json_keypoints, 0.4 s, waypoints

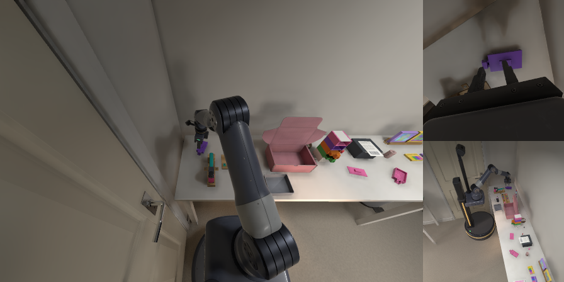R 591 228 73, 2 11 -99, 99 -17 0, 40. Base. Head 0 49. Camera 20 154 752, 66 0 -75, 0 -100 0
{"arm": {"points": [588.0, 214.4, 192.3, 561.1, 233.2, 73.1, 620.0, 223.0, 73.1]}, "base": [0.0, 0.0, 0.000], "head": [0.001, 0.849]}

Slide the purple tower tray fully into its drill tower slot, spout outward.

{"arm": {"points": [568.4, 217.0, 192.1, 558.2, 251.1, 73.7, 603.5, 212.1, 73.7]}, "base": [0.0, -0.4, 0.000], "head": [0.004, 0.850]}
